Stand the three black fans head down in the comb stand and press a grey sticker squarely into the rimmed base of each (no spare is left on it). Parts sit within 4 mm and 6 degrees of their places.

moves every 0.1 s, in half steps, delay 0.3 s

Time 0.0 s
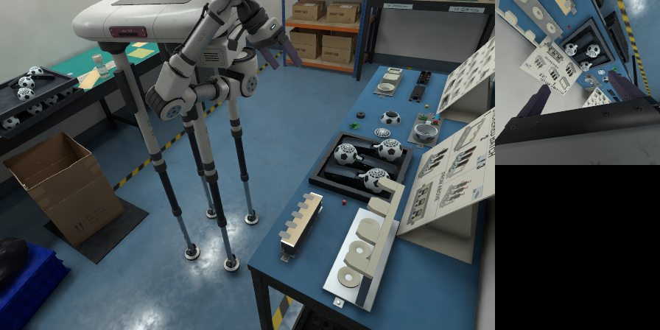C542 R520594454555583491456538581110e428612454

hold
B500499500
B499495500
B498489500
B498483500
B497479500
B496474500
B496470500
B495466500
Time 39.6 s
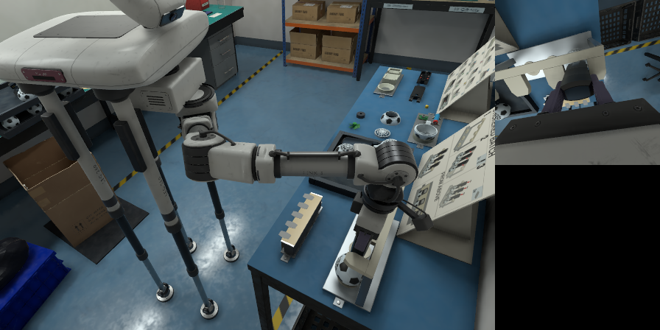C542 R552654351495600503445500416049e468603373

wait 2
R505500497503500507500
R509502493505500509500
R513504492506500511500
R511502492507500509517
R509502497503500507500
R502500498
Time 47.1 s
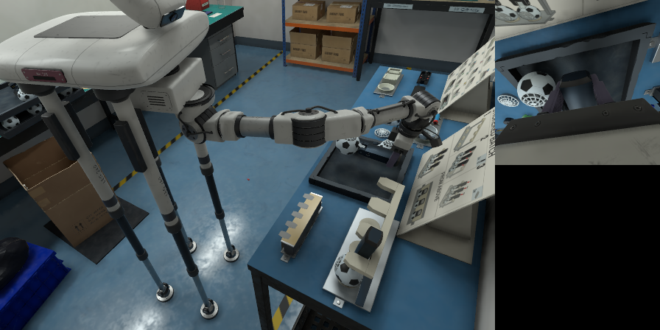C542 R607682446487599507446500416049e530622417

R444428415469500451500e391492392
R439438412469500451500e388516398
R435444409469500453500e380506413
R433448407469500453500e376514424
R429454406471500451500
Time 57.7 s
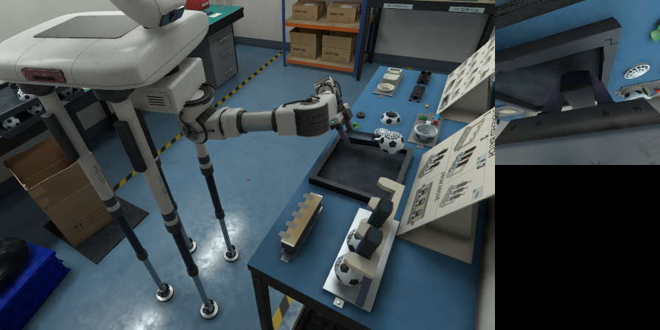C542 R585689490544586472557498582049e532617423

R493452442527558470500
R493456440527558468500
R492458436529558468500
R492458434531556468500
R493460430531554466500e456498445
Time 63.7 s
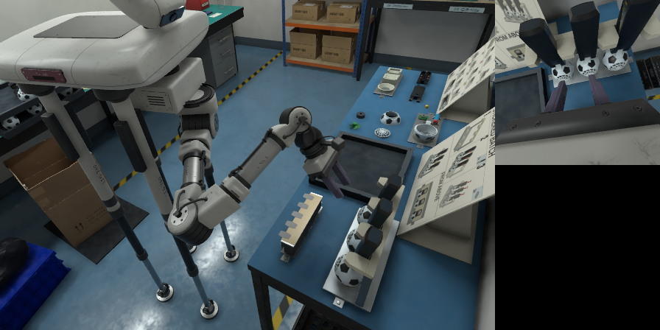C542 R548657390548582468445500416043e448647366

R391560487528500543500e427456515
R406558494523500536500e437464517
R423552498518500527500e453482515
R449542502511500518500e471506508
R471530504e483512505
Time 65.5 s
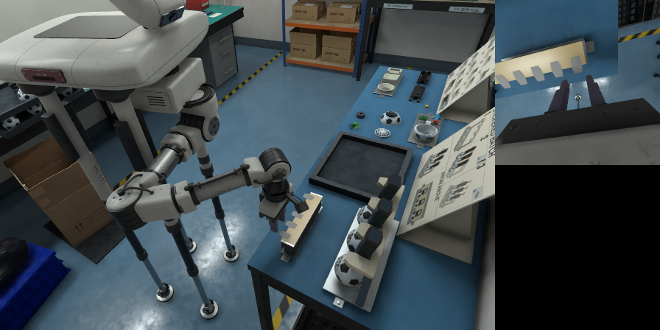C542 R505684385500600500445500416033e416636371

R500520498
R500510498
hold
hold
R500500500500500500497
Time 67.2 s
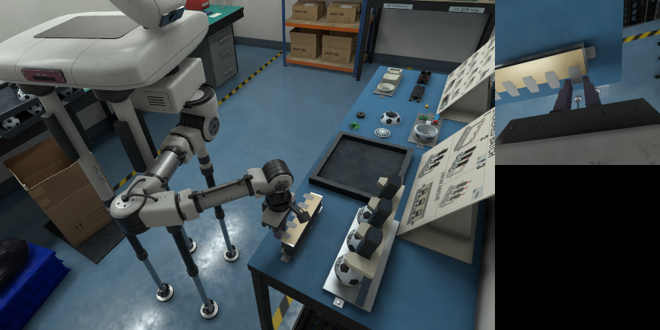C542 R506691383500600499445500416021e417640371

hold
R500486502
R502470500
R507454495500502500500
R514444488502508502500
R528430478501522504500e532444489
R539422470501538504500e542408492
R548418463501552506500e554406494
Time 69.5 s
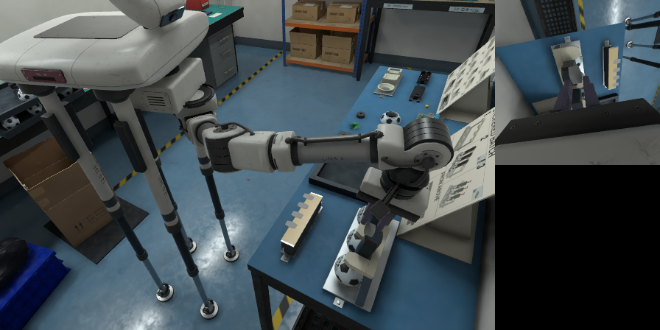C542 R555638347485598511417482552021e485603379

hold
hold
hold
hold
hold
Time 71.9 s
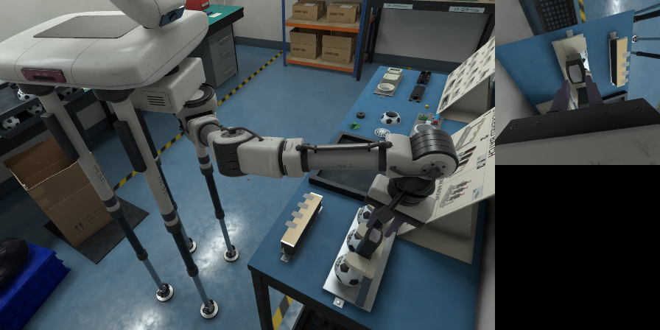C542 R558645350486598510418483554029e485606378

R498514498
R500512500
R498510502
R498508502
R498510502
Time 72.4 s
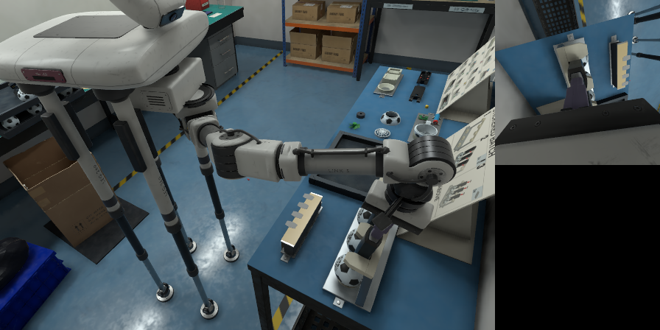C542 R556646348486598510418483554000e483607377

hold
R500510500
hold
hold
R500496498
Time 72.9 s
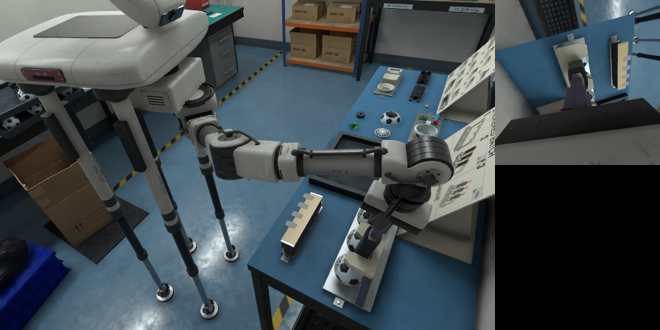C542 R556647348486599510418483554000e483607376

R500482498
R491464509502496500500e495480505
R476458523502488498500e470470499
R459472542501470494500
R448492559503452490510
R445512568506442489509
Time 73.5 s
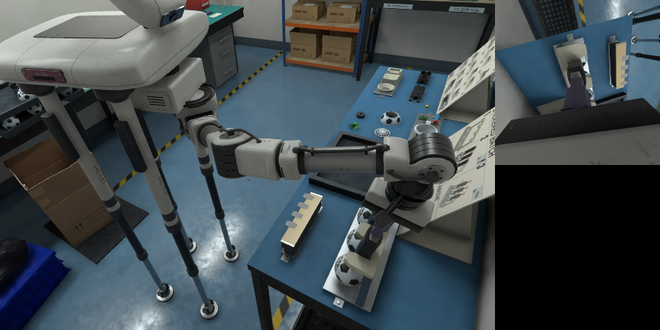C542 R556643348486598511417482553000e483605377

R447530571506436489518e414508479
R448544575503434490500e420522480
R448554577503436490518e426532481
R448562577503436490500e432538483
R450568577502436490517
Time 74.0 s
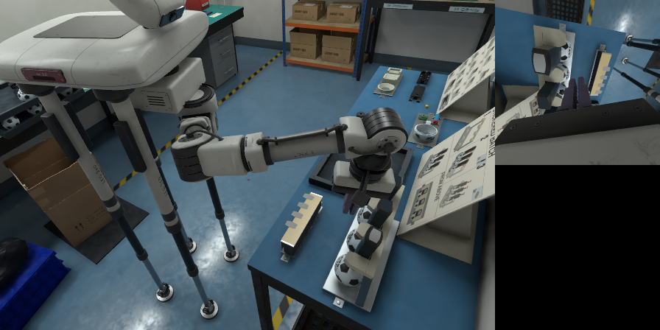C542 R543643363490599507402489513009e461603372

R452572576501436492500
R453574572501436492500
R453576568501436492500e457556491
R456576564499438494500e462548494
R461570555499450496500e472540498
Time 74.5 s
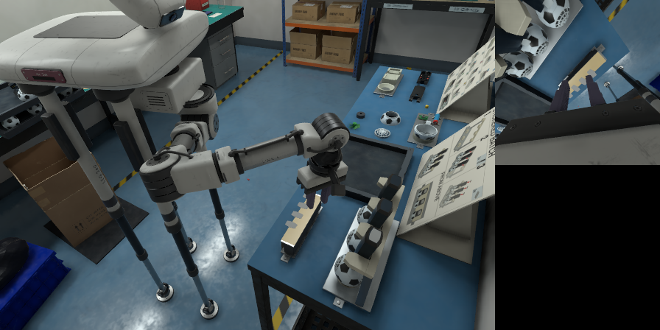C542 R529662386496600502413497451032e442616368

R467562544498464498500
R475546529500480498500
R483530516500490498500
R491516507
hold
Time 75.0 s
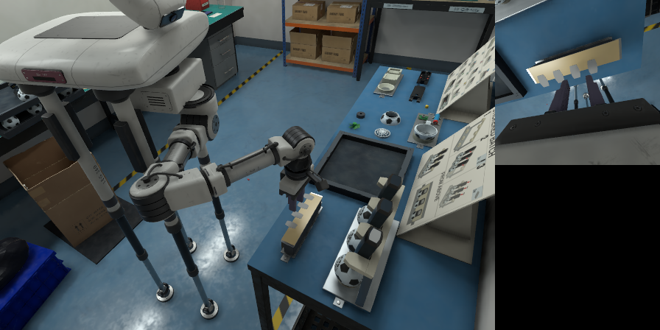C542 R519679399499600500442499419032e435625367

R500500500
hold
hold
hold
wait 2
R502510500
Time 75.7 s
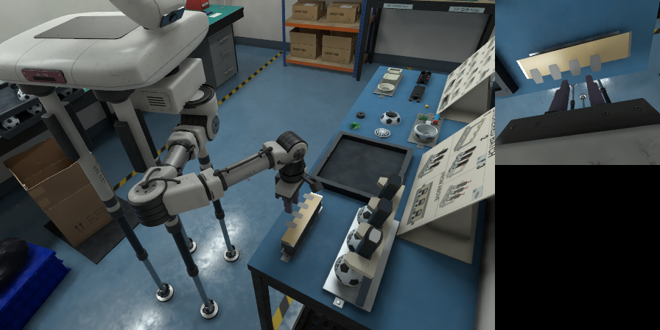C542 R517683401500600500446500416032e433628367

R504520501
R504526499500502500500
R504528499
R502524500
R500518500
R500508500
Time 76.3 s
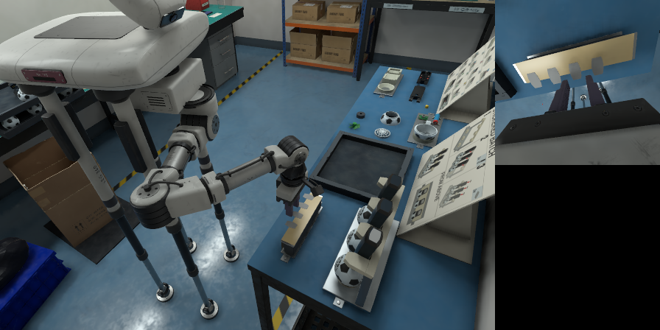C542 R518687401500600500445500417032e434630367

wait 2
R500500500500500500497
hold
R500500500500500500496
hold
R500500500500500500497
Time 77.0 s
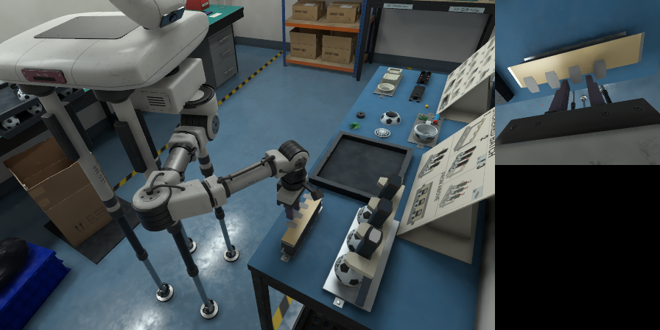C542 R518690401500600500445500417032e434632367

hold
R500500500500500500497
hold
R500500500500500500497
hold
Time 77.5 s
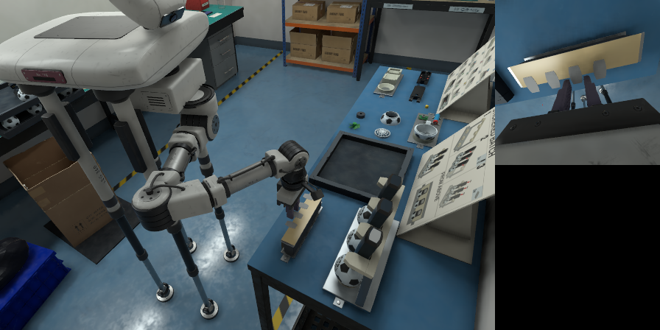C542 R518690401500600500445500417025e434632367

hold
R500500500500500500496
R500500500500500500509
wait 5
R500486500
R502472500
R507454495500502500500e504472501
R514444490500508500500e514464502
R527430480502522502500e526456502
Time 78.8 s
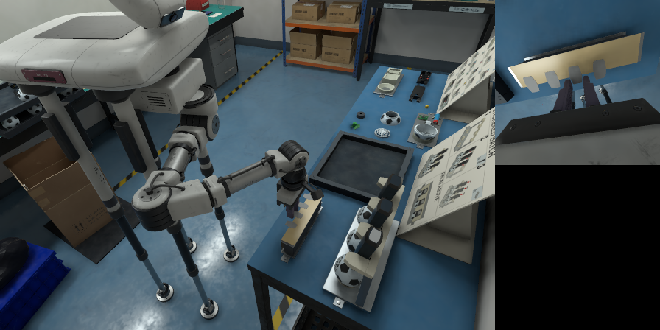C542 R518688401500600500445500417021e434631367

R541420472503536505500
R552418463503550507500
R559424460501560508500
R563428457501564508500e561440511
R566430455499566508500
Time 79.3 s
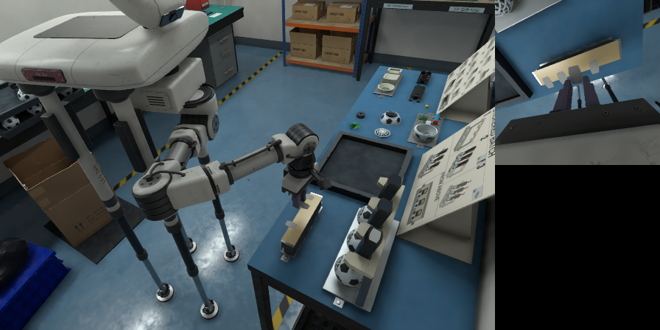C542 R525671396498600502429500429021e442619367

R568432452499566508500
R572438450498564510500
R572444450497564510500
R572450450495564509500
R570458452494564511500e582470535
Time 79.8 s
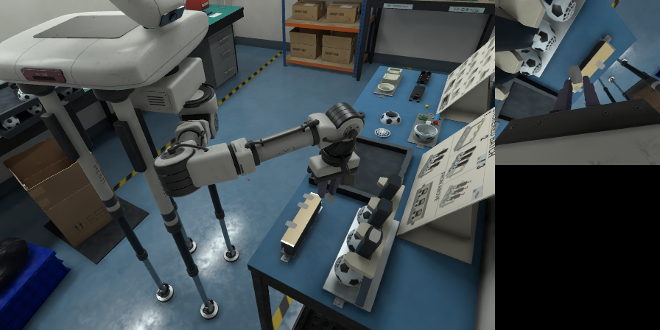C542 R542651384492600506402493481021e460606371

R570466454494562511500
R566478455495554509500
R561490459495542507500
R546502467495526505500
R532508479495512503500
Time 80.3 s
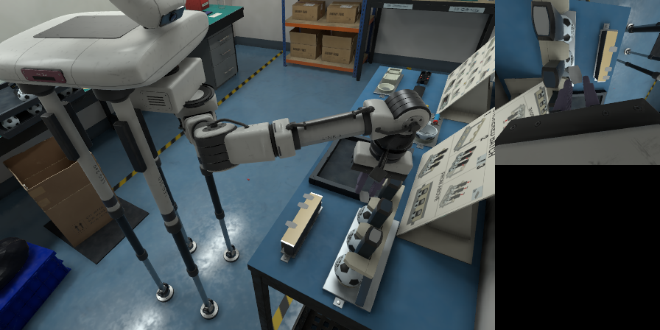C542 R559640373487599509407485534021e479600378

R516508488
R505504497500500500500
hold
hold
hold
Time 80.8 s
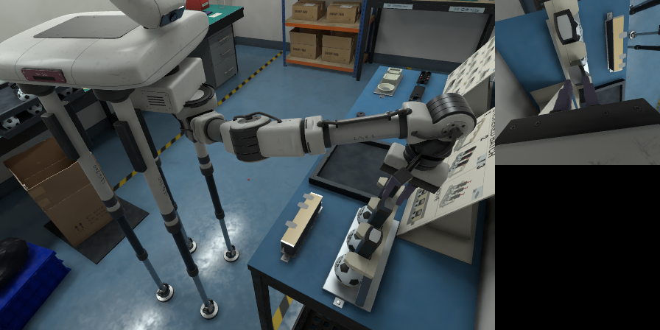C542 R570639366485598510418482554021e494603384

hold
hold
R504510511
R509522524500498498500
R508528528e491502493
R507528523
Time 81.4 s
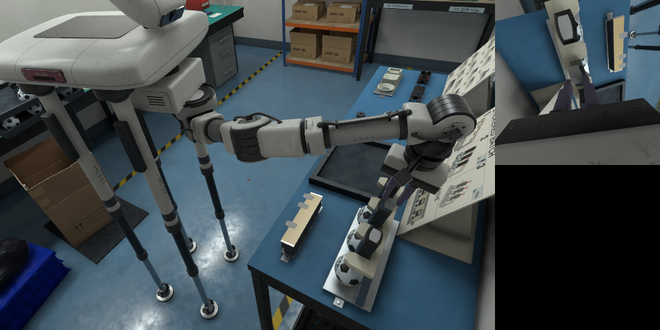C542 R570640366485598510418482554021e494603384

R502522514500500498500
R499518506500500498510
R498510502500500500508
hold
hold
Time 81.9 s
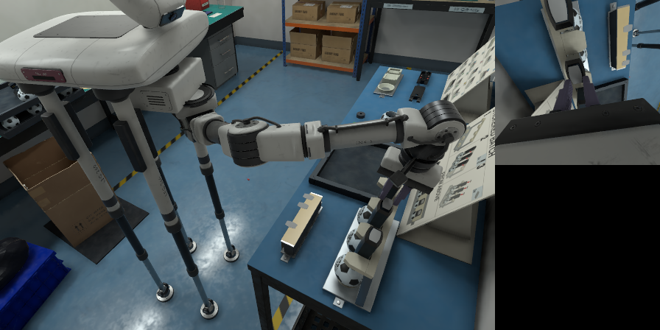C542 R571646371486599510417483553021e492604382

hold
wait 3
R501490496500500500471
R501482492
R496486487
R492498485
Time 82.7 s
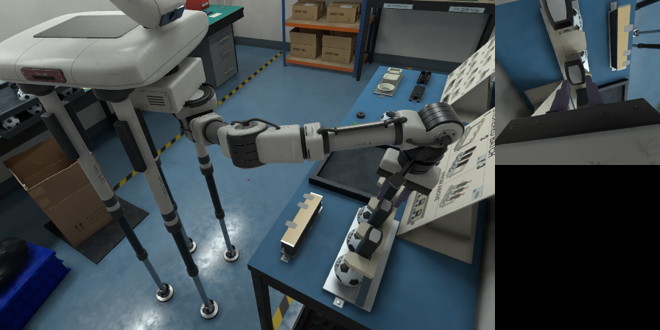C542 R571647371486599510417483553029e492605382

R492508487
R495512495
R496514499
R498512500
R498510500
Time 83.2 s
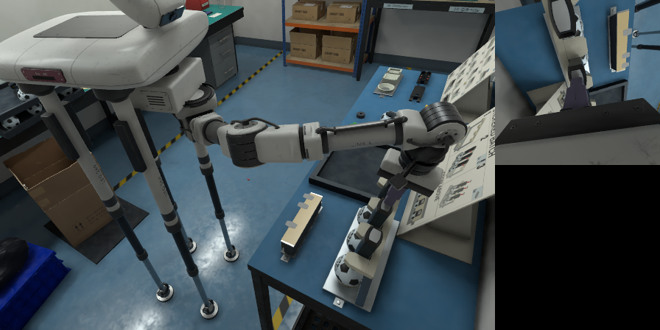C542 R570645368486599510417483553000e492604382

R498510502
hold
hold
hold
R502498500
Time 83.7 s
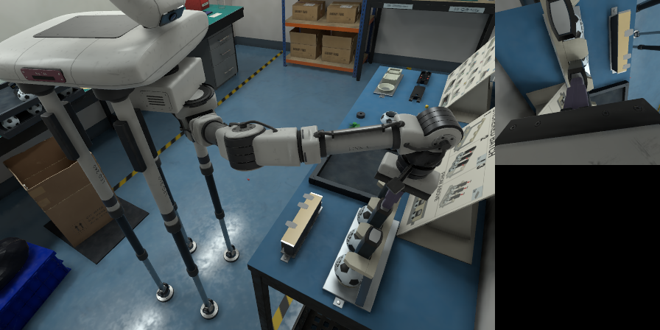C542 R569647368486599510417483553000e490605381

R502482500
R493466509500496498500e491478505
R477458521500488498500e472468500
R457470540501472494500
R447490557503454492510
R444512564505442491509
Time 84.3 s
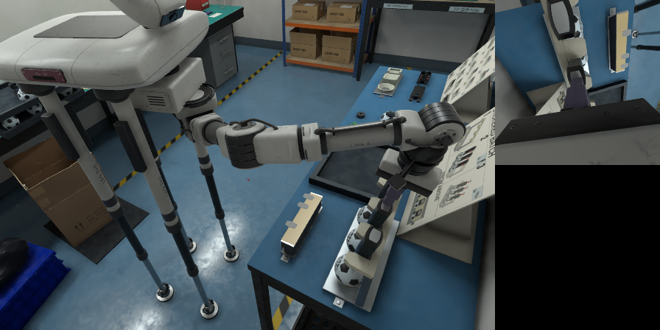C542 R568642370486599509416484551000e488601381

R445530566505438491518
R445544568503436490500e437520472
R446554573503434490520e443526475
R446562575503434490500e451536476
R446568573503436492522e459544478
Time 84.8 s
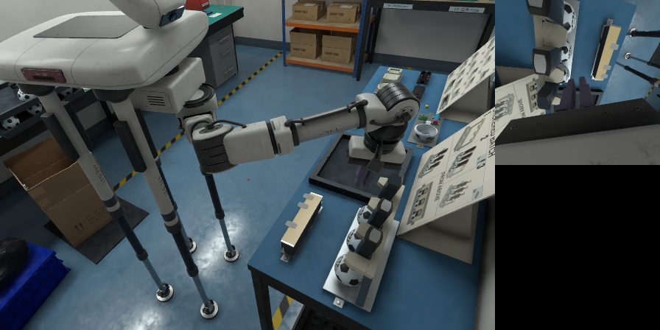C542 R555644385490599506401490508008e470602374

R449572571503436492500e467546481
R451576569501436492500e470550481
R452576563499438494500e478548485
R454574560499440494500e482548487
R460570551501450496500e485542490
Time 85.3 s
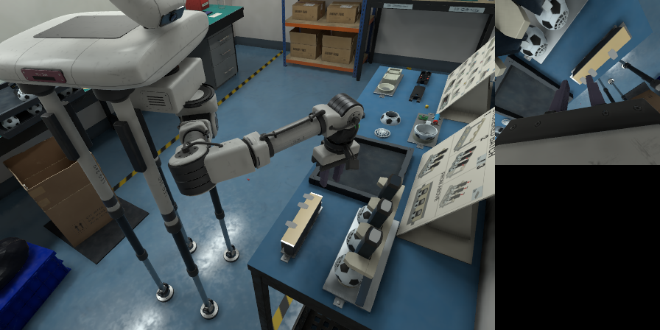C542 R542660402495600503411497455032e460610369

R465560541500464498500
R474544526500480498500
R483530516500492498500
R493516507500498500500
hold
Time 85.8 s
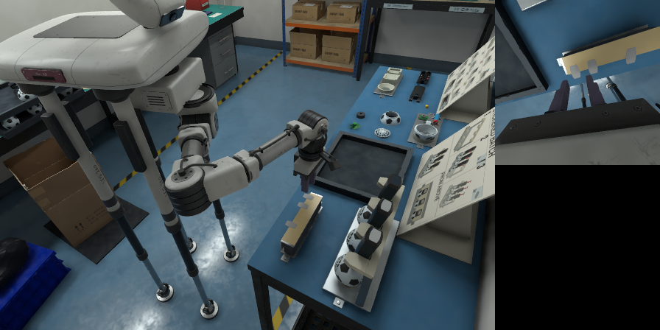C542 R531679417499600500442500418032e456622366

hold
hold
hold
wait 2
R500510500
R502520498
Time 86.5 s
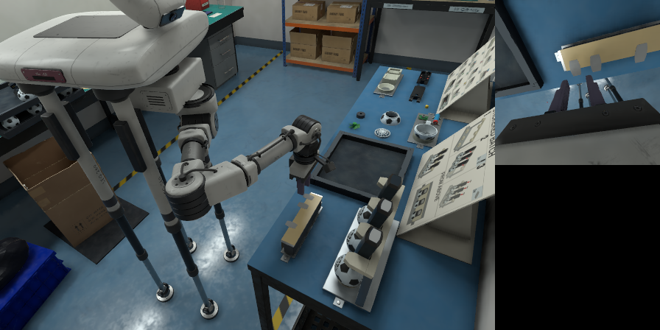C542 R529683419500600500445500416032e456624366

R502528498
R502528500500498498500
R502524500
R500518500500500500500
hold
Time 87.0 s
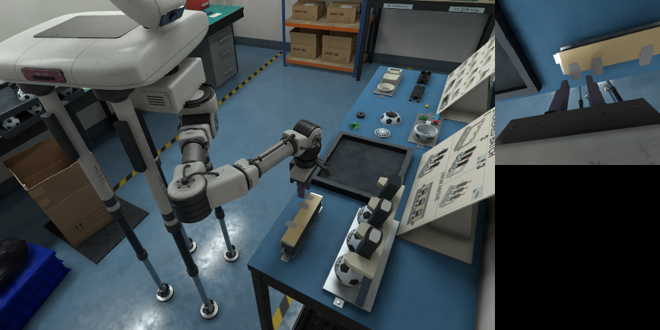C542 R529687419500600500445500416032e456626366

hold
R500500500500500500497
R500500500500500500496
hold
hold
R500500500500500500497
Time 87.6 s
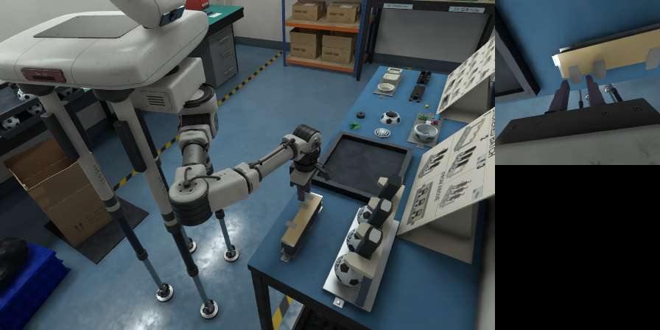C542 R529691419500600500446500416032e456628366

hold
R500500500500500500497
hold
R500500500500500500497
hold
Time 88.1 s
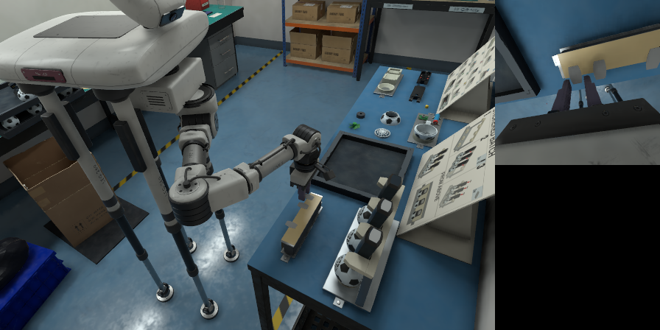C542 R529691419500600500446500416022e456628366

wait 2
R500486500
R502470498e500480502
R507454495500502500500e503470505
R514444490500508500500e505470505
R529430480502522502500e513466506
R545420472501538504500e527456510
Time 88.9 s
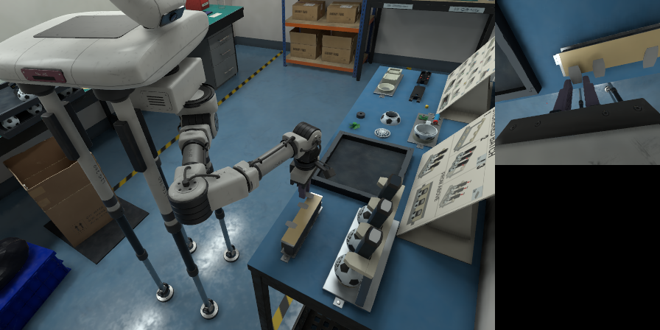C542 R530687419500600500446500416021e456627366

R554420468501550506500e536446516
R558424464501560508500
R565426461501564508500
R569428458501566508500
R572434454499566508500
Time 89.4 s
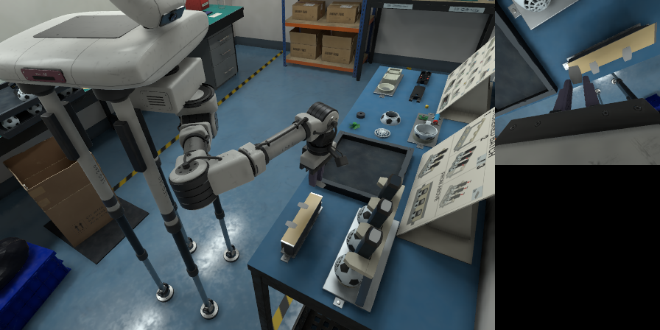C542 R538669413498600501426499433021e461616368

R574438455498564510500e560456533
R576444455498564510500e565458538
R576450455497564510500
R572458454494564511500
R569468456494562511500
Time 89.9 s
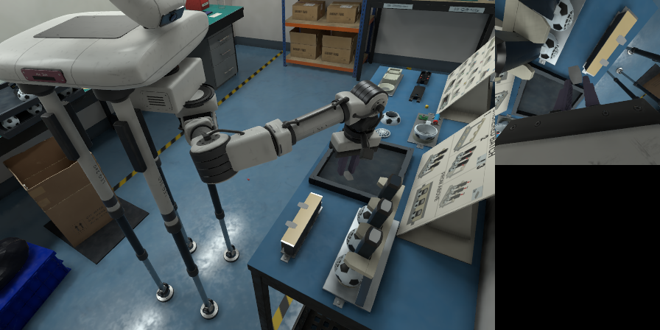C542 R558648401491599506401491492021e479602377

R567478458495554509500
R563488461495544507500
R547500469495526505500
R531510481495512503500
R516510488
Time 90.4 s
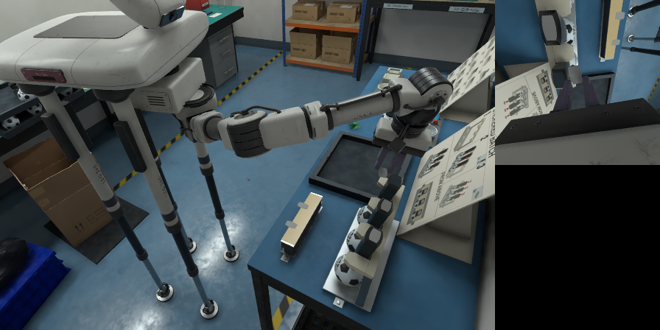C542 R577638389486598510413482546021e499601389

hold
hold
hold
hold
hold
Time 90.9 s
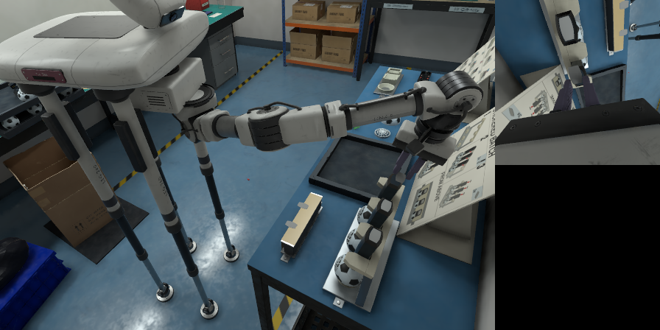C542 R583639385484598510418482554021e505602392

hold
R504510513500500498500
R508520526e494500497
R510526530500502498500
R506526525500502498500
R502524514
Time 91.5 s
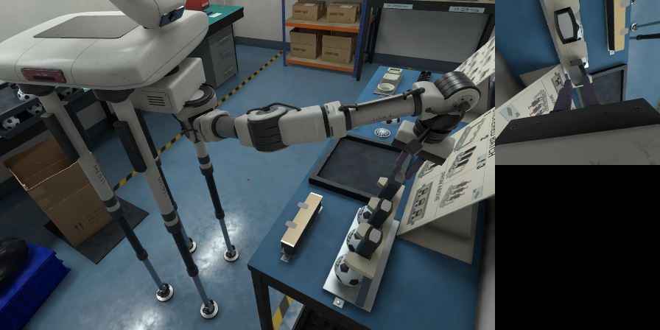C542 R583641387485598510417482554021e504603392

R499518506502500498508
R500510502
R500504502500500500500
R500500500
hold
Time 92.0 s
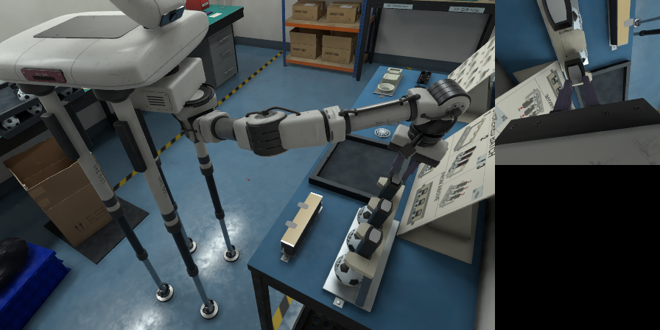C542 R584646391487599511418483554021e503604390

hold
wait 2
R500490498500500500471
R499482494
R496486487
R491498482
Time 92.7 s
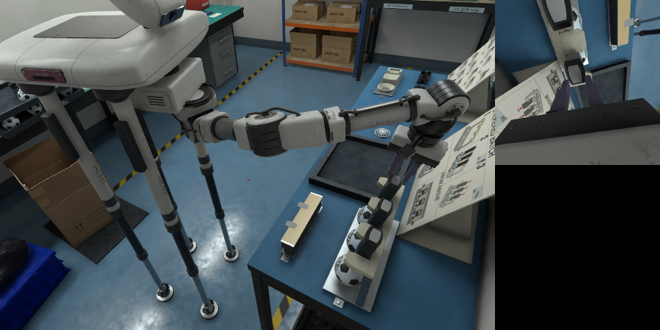C542 R584646391487599510418483554029e503604390

R490508486
R493514493
R498514500
R500512502
R498510502
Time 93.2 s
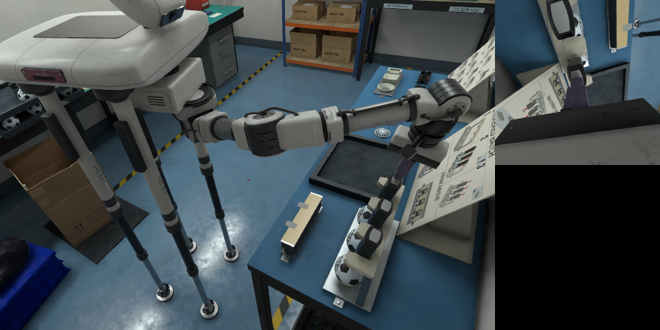C542 R583645388487599510418483554000e502604389

R498508500
R500510500
R500510500
hold
hold
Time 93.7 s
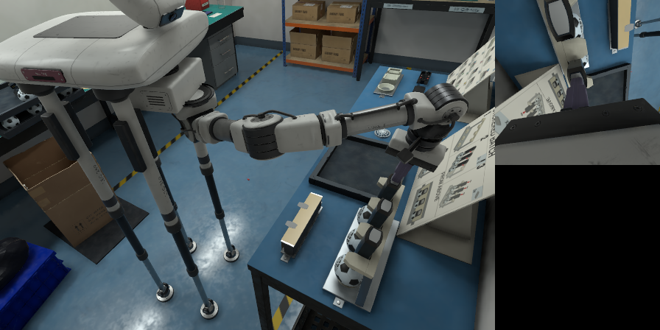C542 R582647388487599510418484554000e501605388

R500496498
R500482498500500500510e501488506
R493466505497500493507e484472500
R482456513492500487540e455462487
R466456521486500474540e417464463
R453460529480500460540e389484443
R442462538475500452540e376508436
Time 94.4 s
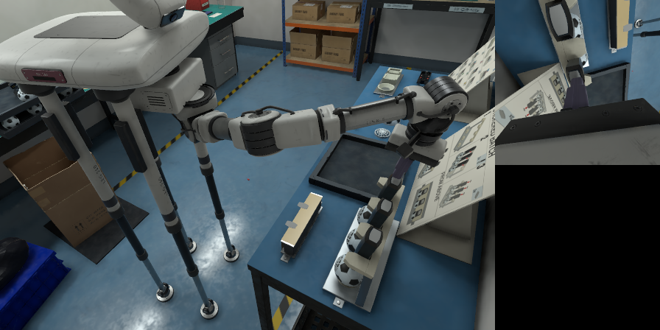C542 R581642389490599508417487555000e500602388

R435462543474500447540e377520445
R437470543477500454540e393516461
R444480538483500465540e421518474
R457490528489500478540e458528481
R471498518495500491540e481522489
